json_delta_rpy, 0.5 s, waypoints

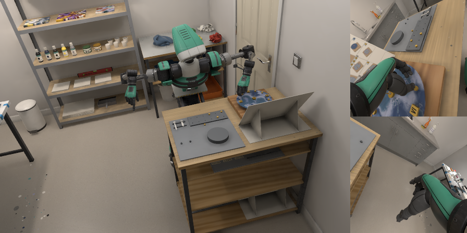R 400 -474 177, -1 0 -100, 94 -35 0, 70, tips 15 -12 123, 16 102 125, 6 44 74, -10 40 66, -22 39 60. L 415 301 91, -1 0 -100, -70 71 1, 22, tips 15 -28 124, 24 -65 125, 6 -64 125, -10 -41 65, -21 -39 59. Base. Camera 2096 -416 1246, -80 10 -59, 21 97 -12

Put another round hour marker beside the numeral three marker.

{"right": {"position": {"x": -0.4, "y": -0.6, "z": 0.0}, "thumb": {"thumb_x": 0.4, "thumb_y": 0.4, "thumb_z": 0.0}, "index": {"index_x": -0.1, "index_y": 2.9, "index_z": -1.1}, "middle": {"middle_x": -0.1, "middle_y": 0.1, "middle_z": -0.3}, "ring": {"ring_x": 0.0, "ring_y": 0.0, "ring_z": -0.1}, "little": {"little_x": 0.2, "little_y": 0.0, "little_z": -0.1}}, "left": {"position": {"x": 50.5, "y": -194.6, "z": 4.9}, "rotation": {"roll": 0.3, "pitch": -0.2, "yaw": -10.8}, "grip": 0.26, "thumb": {"thumb_x": -0.1, "thumb_y": 1.2, "thumb_z": 0.0}, "index": {"index_x": 0.0, "index_y": -2.0, "index_z": 0.0}, "middle": {"middle_x": 0.0, "middle_y": -2.0, "middle_z": 0.0}, "ring": {"ring_x": 0.0, "ring_y": 1.0, "ring_z": 1.0}, "little": {"little_x": -0.6, "little_y": -0.1, "little_z": 0.3}}}
